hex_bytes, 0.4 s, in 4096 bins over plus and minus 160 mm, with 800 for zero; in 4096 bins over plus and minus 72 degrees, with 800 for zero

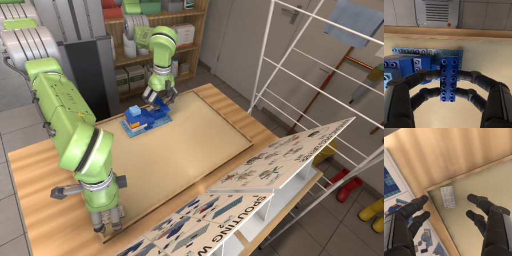R -136 543 209, 0 100 0, -32 0 95, 75, tips 19 -46 147, 18 46 147, -18 46 146, -18 -46 147. L -51 530 624, -1 100 -1, 78 1 63, 26, tips 18 22 130, 18 -20 130, -18 -20 130, -18 21 130. Base. Camera 1448, 11 71 69, 99 -15 0

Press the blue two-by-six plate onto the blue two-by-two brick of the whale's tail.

80080080080080080065C80080080080080080080080080080080080082583E88D7FF800820E98800800800800800800800800800800800800800800800
